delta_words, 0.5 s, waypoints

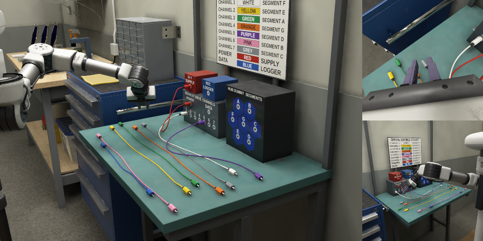R -174 461 1601, -3 70 71, 100 0 4, 23. Base. Camera 563, -1 32 95, 100 4 0

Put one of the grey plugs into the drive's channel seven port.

R right 3 down 57 away 13 ccw 26 B500500500
